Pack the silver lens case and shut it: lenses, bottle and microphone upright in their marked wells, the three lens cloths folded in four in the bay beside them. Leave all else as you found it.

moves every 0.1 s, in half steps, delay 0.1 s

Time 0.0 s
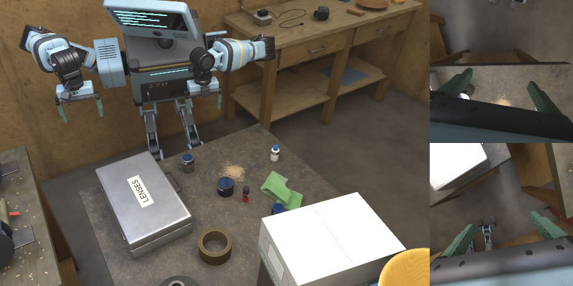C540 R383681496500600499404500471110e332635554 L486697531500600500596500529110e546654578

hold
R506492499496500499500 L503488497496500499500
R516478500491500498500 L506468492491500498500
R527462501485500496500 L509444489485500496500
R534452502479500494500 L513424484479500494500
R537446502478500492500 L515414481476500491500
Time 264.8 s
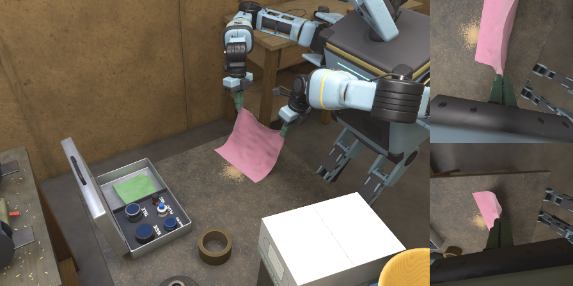C540 R522693528507597478576509565002e533634615 L558693488480597510576509564002e602611418

R522526521499500502500 L522526521
R522526521e515504523 L522528521
R523528519 L523528519
R522528518 L522528518
R522528518 L520528516
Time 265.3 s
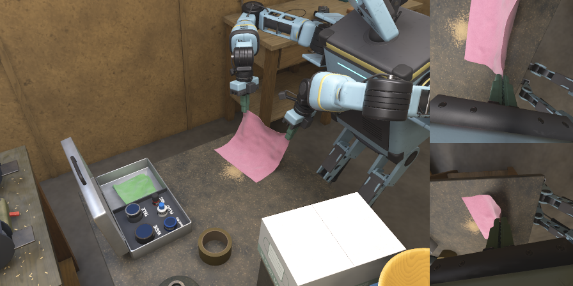C540 R528700533506597478576510565002e537637621 L565701493479597509576510564002e598613422

R522528518 L522530518
R520530519 L522530518
R519530518 L519530518
R519528515 L517528517e487510523
R517524514 L517526514
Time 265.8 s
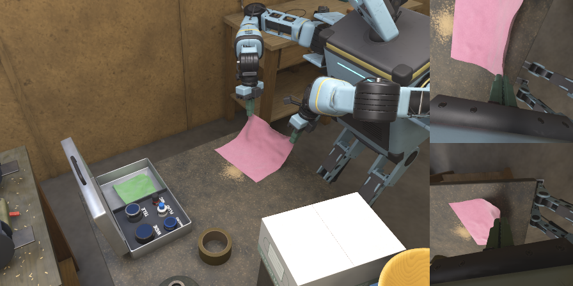C540 R533708538506597478576510565002e541640625 L570709498479597509576510564002e594617426

R514520511 L514520509
R509514508 L509514508
R503506503 L505506504
hold
hold
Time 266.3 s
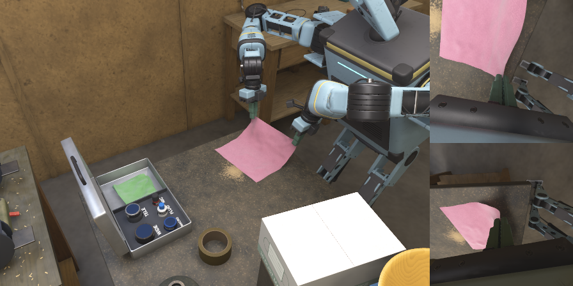C540 R536713541506597478576510565002e543641627 L574713501479597509576510564002e592620429

R500500500
hold
R495498496 L494498498
R491496492503500497500 L488494493503498497500
R484492487505500494500 L483490489505498494500
R479490485506500492500 L479490485508500494500
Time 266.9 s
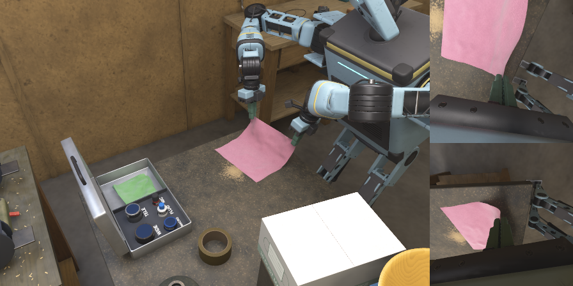C540 R535712540507597479576508565002e541641626 L572713499481598510576508565002e593620428

R475490483508500491500 L475490483508500494500
R472490480508500491500 L474490481508500491500
R471492479509500492500 L471492479509500489500
R471496479510500490500 L471496479509500489500
R471498479510500488500 L472500480510500488500
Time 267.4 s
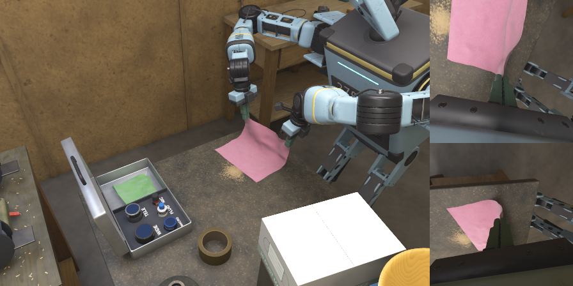C540 R528710534516598486576497565002e534639617 L565710494489598518576497565002e596622421

R472500480510500488500e474490456 L471500479512500489500
R472502480510500488500 L472502477512500489500
R471502479512500489500 L472502477510500488500
R471504479512500489500 L471502479510500488500
R469504478510500488500 L471504479510500488500
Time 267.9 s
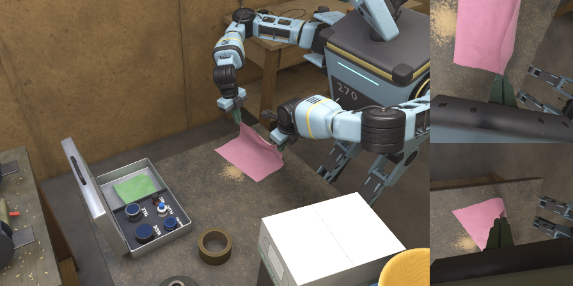C540 R520710529527596496575481564002e527638604 L557710489501596528575481564002e598630414

R471504479510500488500 L471504479510500488500
R474506481510500488500 L472506480510500488500
R475508483510500488500 L474510481513500487500
R475512483513500487500 L475514483511500486500
R475518483513500487500 L475518483510498488500
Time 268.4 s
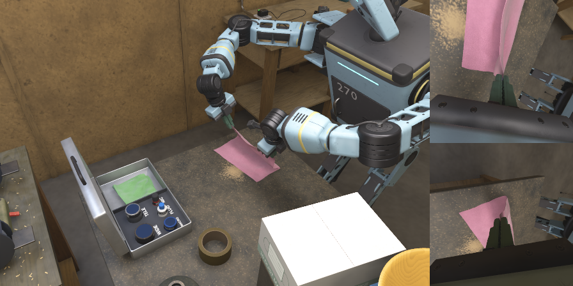C540 R512711524539592505572466561002e522640589 L549712483512592538572465561002e599639413

R475524483512500489500 L475522483510498488500
R477526484510500488500 L477526484510500488500
R479526485510500488500 L479526485510500490500
R480528486509500492500 L480526486509500492500
R483526486508500494500 L483526486508500491500
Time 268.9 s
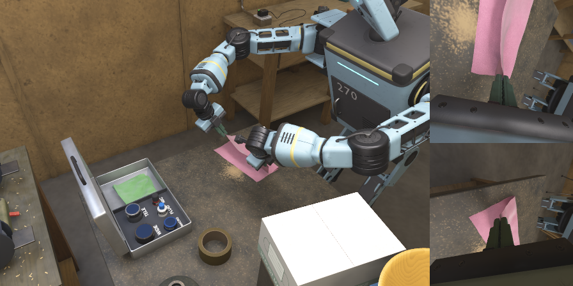C540 R505719519550585515567451556002e520648569 L542719479523585547566451556002e596651418

R483528486506500492500 L483528486506500492500
R482528488506500492500 L483528486505500494500
R486528489 L486528489505500494500
R489524491504498498500 L488524490504500495500
R492520494503500497500 L491520492
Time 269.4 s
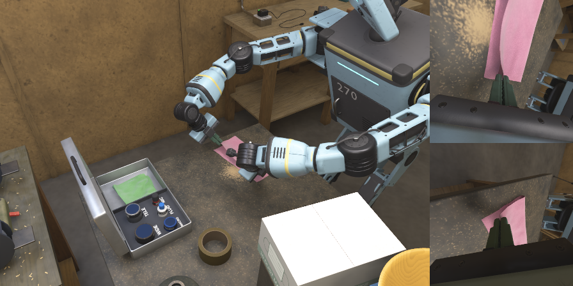C540 R501726516555581519564445554002e522654558 L538726475528581552563444554002e594658424

R494514495503500497500 L494514495
R497508497 L498508499501500498500
hold
R500500500
L500500500
hold
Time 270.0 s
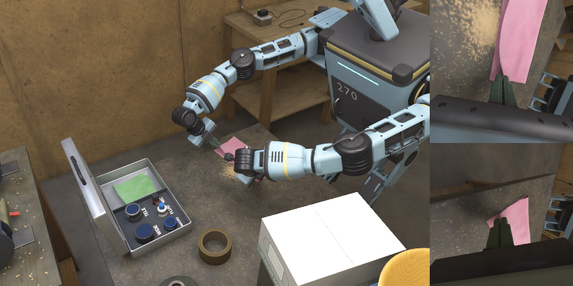C540 R500728515556580520563443553002e524658551 L537728475529580552563443553002e593660428

R498500496499500502500 L497502497497500500500
R495500491497500503500 L497502497496500502500
R493500489497500503500 L498500496497502503500
R494500492497500503500 L497500495497500503500
R495500496
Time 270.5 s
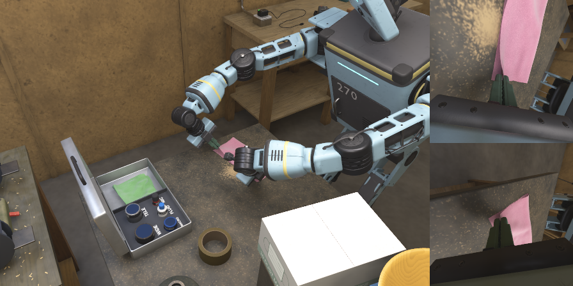C540 R499728513554582519564445554002e524658550 L537728474528582550564445554002e593660428

hold
hold
hold
R500502500500502500520 L502500501500500500520
R502502501
hold
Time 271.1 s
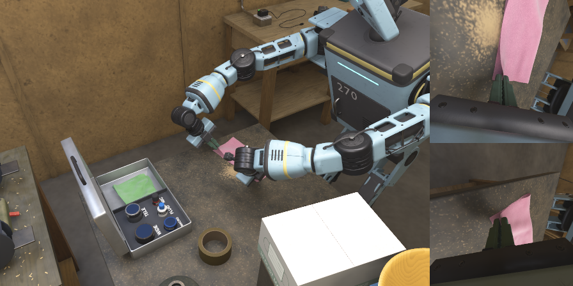C540 R499728513554582518564446554010e524658550 L537728474527582550564446554008e593660427

hold
R497494497499500502500 L497496497499502502500
R494490495497500503500 L494490495497502503500
R491484492495500506500e492476509 L491482495495500506500
R489480491492500509500 L489478491492500509500
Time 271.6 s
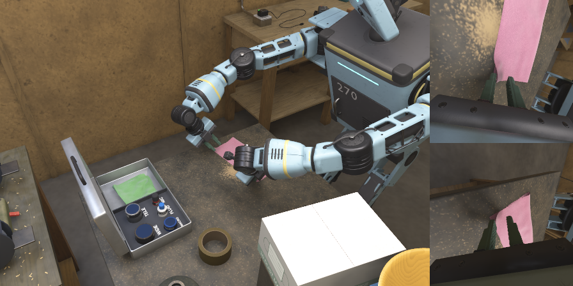C540 R498727512553583517565447554022e524657551 L536727473527583549565447554022e593659427

R488472490489500514500 L489472488489500514500
R488466490486500517500 L489468491486500517500e506452474
R489460494484500520500 L489462491482500522500
R493456496481500523500 L491456495481500523500
R498450499478500524500 L497450497481500523500
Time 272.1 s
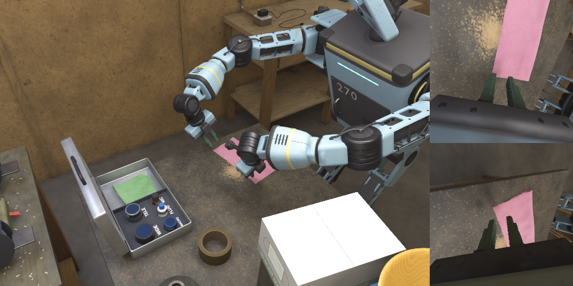C540 R495719510541591508571463559022e520647562 L533719471514591539571464560022e594648421

R503446500478500524500 L502444501481500523500
R505446504481500520500 L505446504482500522500
R508450506485500519500 L506450505483500517500
R508458506489500514500 L506458508487500513500
R508468506490500510500 L505468507491500511500
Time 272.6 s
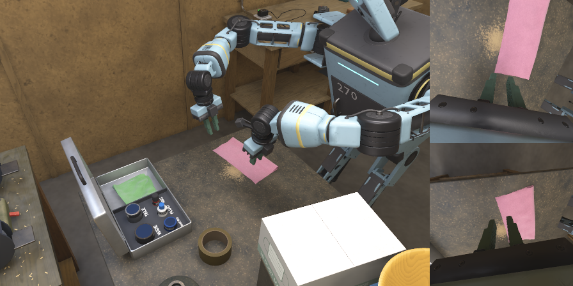C540 R496705510520597491576490564022e521637582 L533705471494597522576490564022e597631415

R505484504 L503484503
R500494503499500502500 L501494498499500502500
R500500500
hold
B499500500
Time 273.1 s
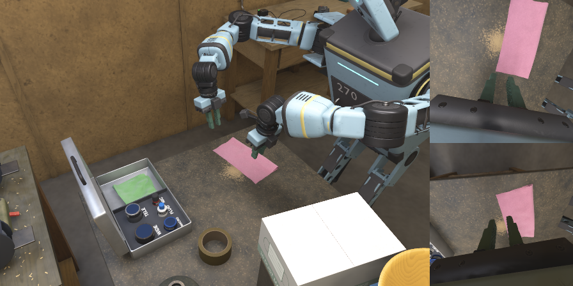C540 R497701511516598486577497564022e522635587 L534701472489598518576497564022e598626415

B490500500
B475500500
L506498505 B461500501
B453500501
B454500501
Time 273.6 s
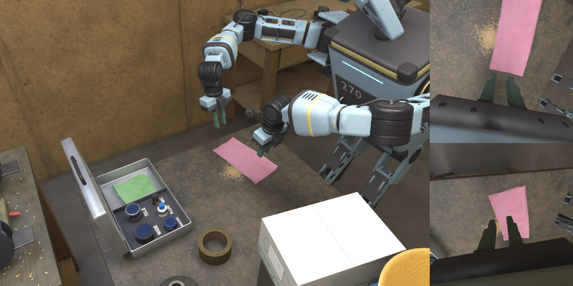C540 R505701516516598487577496564022e530635592 L542702476490598518576496564022e607626420

B464500501
B481500501
hold
hold
hold
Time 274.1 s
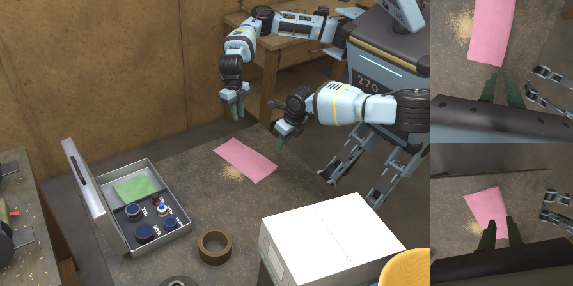C540 R520700524515598486576497564022e543635599 L557701485489598518576497565022e621626428

hold
hold
hold
hold
hold
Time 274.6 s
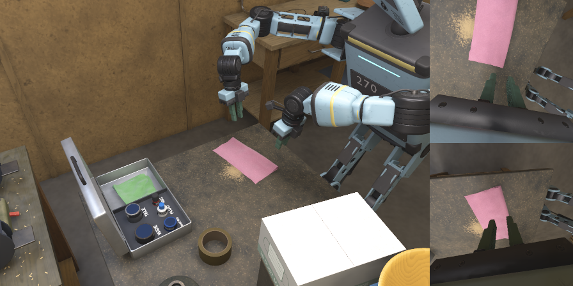C540 R519701523516598486576497564022e543635599 L556701484489598518576497565022e620626427

hold
R503500500500500500506 L501498498
R505498497497500497500 L506498492497498500500
R509498495495502496500 L512494482493496502500
R515496491493504496500 L518490471492494504500
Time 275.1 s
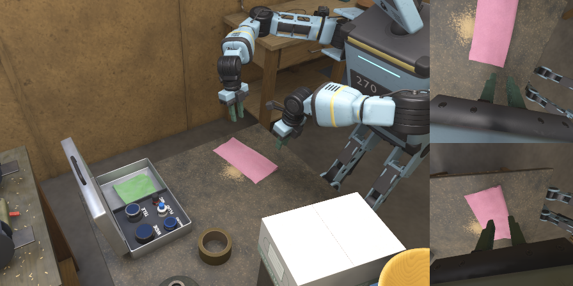C540 R519701523516598486576497564028e543635599 L556701483489598517576497565022e621626427

R522494489491504495500 L525486463492494504500
R527492486491502495500 L531488456492492504500
R528492484489502494500 L534488453490492502500
R528494484489504494500 L536490452490492502500
R528494484489504494500 L536492452487492503500
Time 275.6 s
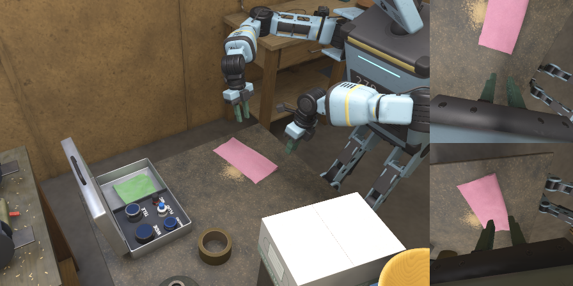C540 R525699520520595477578499563028e544636602 L563698473485598508571505570022e628619420

R530494483488504493500 L536492452486492504500e532468482
R528494484488504493500 L536494452486492504500
R528494484488504493500 L538496453487490503500
R528492484486504491500 L537498455487490503500
R528494484486504491500 L537498455486490504500
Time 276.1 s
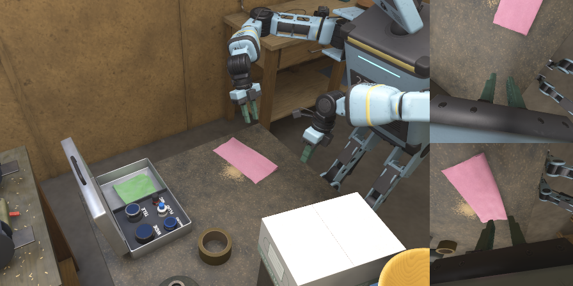C540 R533697515525591466580500559028e544638606 L574696460481598495565517574022e637612414

R528494484486504491500 L538498456485490506500
R530494483486504491500 L539500455485488506500
R530494483486504491500e504504511 L538502456486488504500e526484490
R528496484485504490500e504504511 L541504456485490503500e525484492
R528494484485504490500 L543508457483490505500e524506483
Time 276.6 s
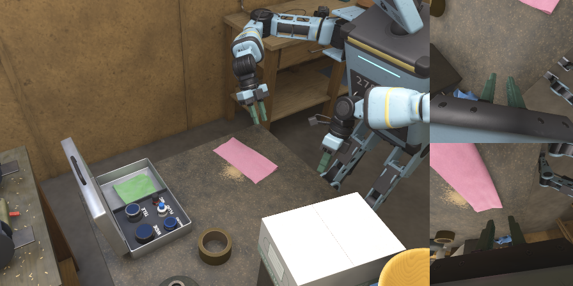C540 R541696511530583454583501556028e545640609 L584696447477595480556530577022e646608410

R528496484486506491500 L544512459485488506500e526524475
R528494482486506491500 L544514459485488506500e526518477
R530496483485504490500 L544516459483488505500e527526473
R528498484485504490500 L543518460485490503500e524540473
R527492483485504493500 L542516462485490506500e527544473
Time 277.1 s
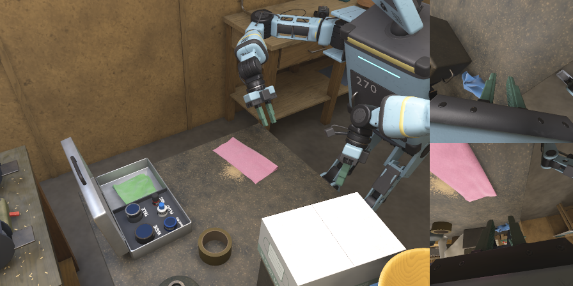C540 R549695506535573442585501552028e547643612 L596699435475590464546544577022e653612403

R530496483485504493500 L543520460485488506500e527544473
R530498483486506491500 L544522459485488503500e531550474
R528494482486504491500 L540520460485490503500e533548475
R528496484486504491500 L540522460486490504500e535552479
R530498483486504491500 L540522460486490504500e535542482
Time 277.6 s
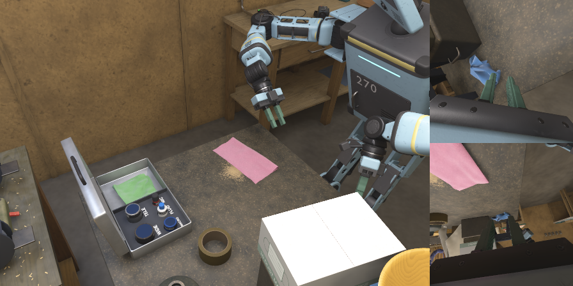C540 R556693501537562431588502548028e548646614 L607704424475583449536557574022e662625396

R530496483486504491500 L538522459486490504500
R530494483488504493500 L536524459486490504500
R528498484488504493500 L536528459486490504500
R528498484488504493500 L533530460488492506500e530532491
R528498482489504494500 L533532460489492504500e535540492
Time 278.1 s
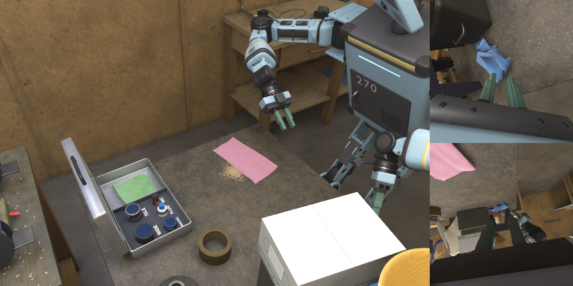C540 R564692497538550422589501545028e548650615 L617711413477574437526567570022e670634392

R528496482489502494500 L533532460489492504500e533536494
R527496483491502495500 L528530463490494502500e525526497
R524498486491504495500 L524528468490494502500e525528497
R518498491491504495500 L519524474490494502500e520528498
R512502494494502495500 L514518483493496502500e513524500
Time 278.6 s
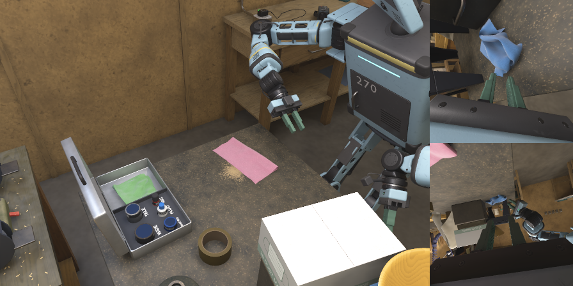C540 R572691492538541417591501542028e548653613 L625719403479567429519574564022e679643391

R507498495 L506508492496498502500
L503502497
R500500500
hold
hold
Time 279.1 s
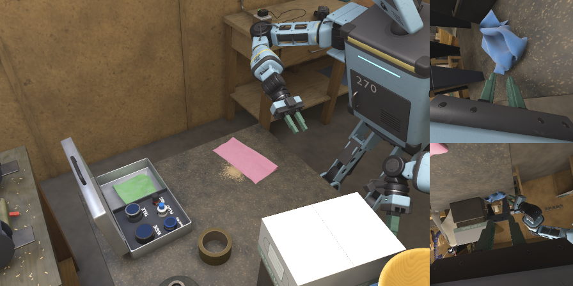C540 R573691491538538416591500541028e548655613 L627722400480564426517577562022e681646391

hold
L500500500506502499496
L503500500511506496500e535498498
L506500499517510495500e558502498
L507502498519514495500e568502502
L504500498519516495500
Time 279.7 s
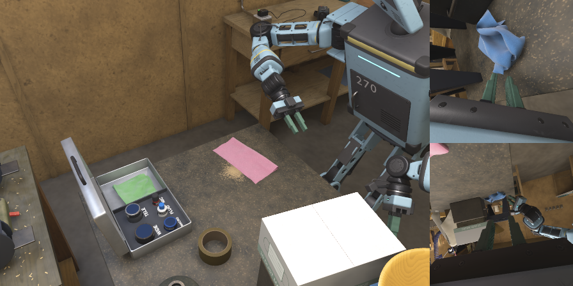C540 R573691491538538416591500541028e548655613 L627722400479570432521572567018e688646390

L504500498518518494500e557494506
L504500498515518494500
L505500497512518494500
L504500495509518495500e546506509
L504502495507520495500
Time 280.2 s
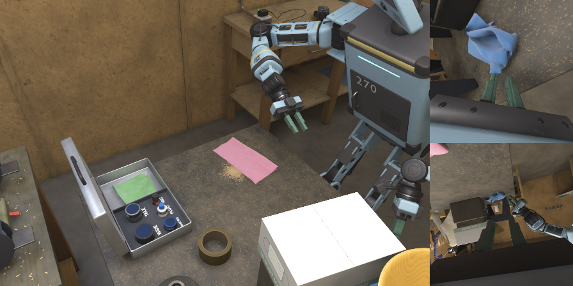C540 R573691491538538416591500541028e548655613 L629722399473580447536559572018e703644391

L504502495505522497500
L503502497504522498500
L503504497504524498500
L501504496504526498500
L502504494503524500500
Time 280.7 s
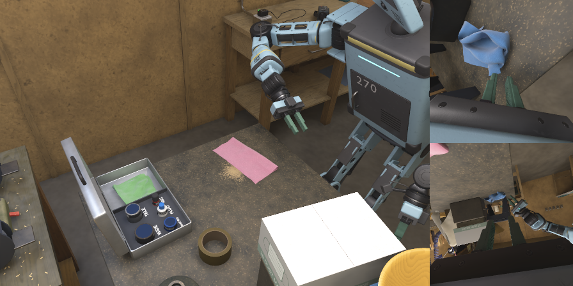C540 R573691491538538416591500541028e548655613 L629722398466584458553554565018e713645394

L501504496501524498500
L503506497501524498500
L501504496500524500500
L503506497497524503500
L500508497496524507500
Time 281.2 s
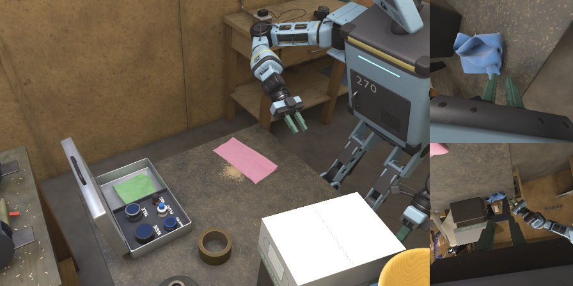C540 R573691491538538416591500541028e548655613 L630724397458585467567553552018e721645397

L500508497494522511500
L500508497493520512500
L498510496494516511500
L494512495495512509500
L492512494498508506500
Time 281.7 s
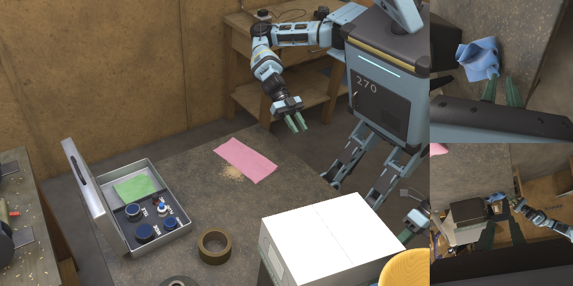C540 R573691491538538416591500541028e548655613 L629726396445579473571561535018e726645399

L494508495499504504500
L495504496
hold
hold
hold
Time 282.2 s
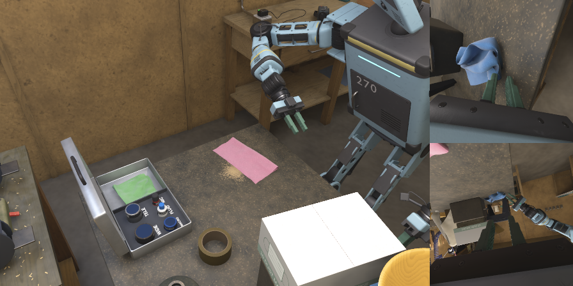C540 R573691491538538416591500541028e548655613 L628728395441577474570564532018e726645399

L498500499
L494502495
L489504494498502499500
L489504494
L489500494500500500500
L491498495
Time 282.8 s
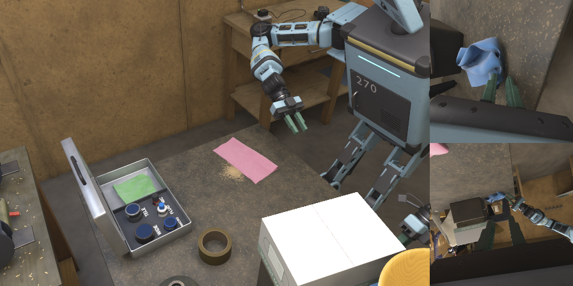C540 R573691491538538416591500541028e548655613 L626728394442577474570564531018e723645398

L493498496
L494496495
L495494496
L497494497
L498494499
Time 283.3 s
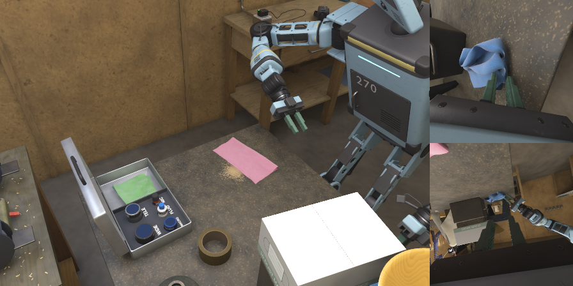C540 R573691491538538416591500541028e548655613 L624727393441577474570564531018e722645397

L498494499
hold
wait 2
L500502497
L498502496
L495502496
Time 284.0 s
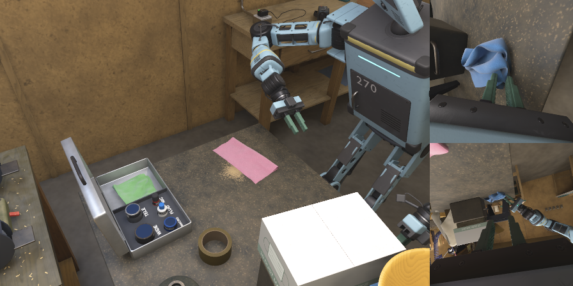C540 R573691491538538416591500541028e548655613 L624727392441577474570564531018e722645397

L495502496
hold
hold
hold
L500500500502498501493
hold
